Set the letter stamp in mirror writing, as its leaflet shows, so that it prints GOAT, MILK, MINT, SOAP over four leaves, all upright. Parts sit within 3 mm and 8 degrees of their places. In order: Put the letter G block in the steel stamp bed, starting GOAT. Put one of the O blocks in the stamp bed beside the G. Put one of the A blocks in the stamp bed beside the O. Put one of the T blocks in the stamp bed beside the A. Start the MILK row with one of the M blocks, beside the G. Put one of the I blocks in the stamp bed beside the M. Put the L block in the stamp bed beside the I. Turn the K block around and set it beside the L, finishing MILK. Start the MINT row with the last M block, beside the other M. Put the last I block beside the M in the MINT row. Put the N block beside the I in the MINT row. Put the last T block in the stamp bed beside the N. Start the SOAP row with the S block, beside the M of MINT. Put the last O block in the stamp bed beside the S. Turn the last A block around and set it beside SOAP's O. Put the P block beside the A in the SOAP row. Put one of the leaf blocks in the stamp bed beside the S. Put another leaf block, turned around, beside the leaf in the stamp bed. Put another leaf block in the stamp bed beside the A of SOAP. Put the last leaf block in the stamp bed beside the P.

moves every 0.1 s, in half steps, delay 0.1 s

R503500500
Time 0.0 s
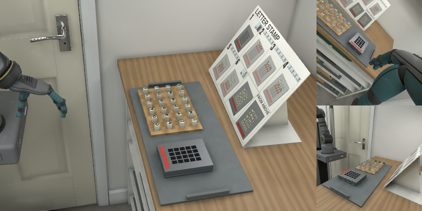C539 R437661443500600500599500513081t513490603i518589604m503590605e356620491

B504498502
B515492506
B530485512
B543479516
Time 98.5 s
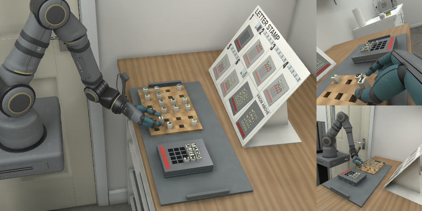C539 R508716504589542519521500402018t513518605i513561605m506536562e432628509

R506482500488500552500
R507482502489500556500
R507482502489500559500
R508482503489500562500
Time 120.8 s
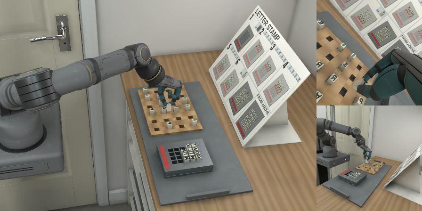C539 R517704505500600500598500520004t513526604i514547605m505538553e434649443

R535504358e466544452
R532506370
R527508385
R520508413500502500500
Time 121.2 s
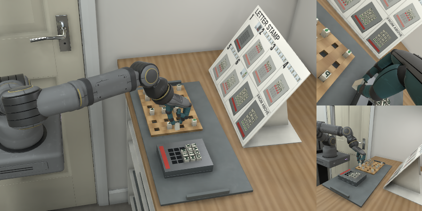C539 R523705484500600500598500519004t513526604i514547605m505538552e430655436

R514508438
R508514465
R505520485
R503518494
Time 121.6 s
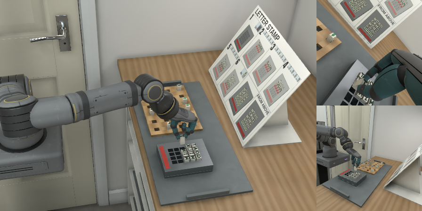C539 R525706474500600501598500519004t513526604i514547605m505538552e428657434

hold
hold
hold
hold
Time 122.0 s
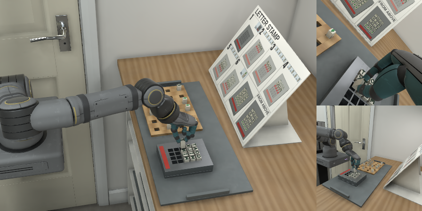C539 R525709473500600500598500519004t513526604i514547605m505538552e429658434

R500504500
R500508500
R500512500
R500514500
R500516500
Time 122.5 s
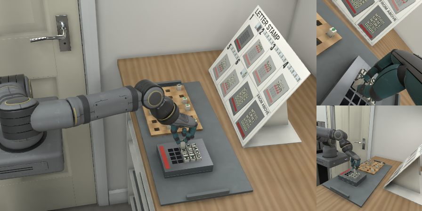C539 R525710473500600500598500519004t513526604i514547605m505538552e429659434

R500514500
R501510501
R501506501
hold
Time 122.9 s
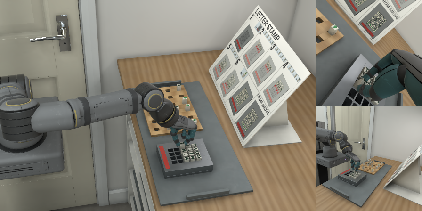C539 R525712473500600500598500519004t513526604i514547605m505538552e429659434

hold
hold
R500500500t501508498i501493498
R500502500t500503499i500497499
Rt500499500i500501500
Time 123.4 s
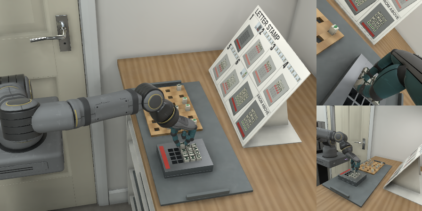C539 R525712473500600500598500519005t513526604i513548606m505538552e429659434

Rt500498500i500501500
Rt500498500i500502500
Rt500498500i500502500
R501492499t500495500i499508500m500500501
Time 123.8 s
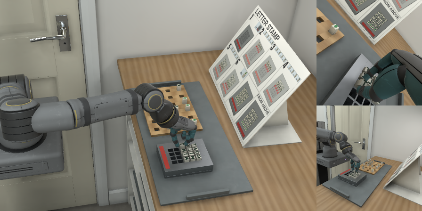C539 R525712473500600500598500519008t512523604i513549605m505538552e429659434

R501482504t500492500i499514499m500497503
R501478521t500495500m500498506
R498482545t501498500i500506500m500499504
R497488579t500501500m500500505
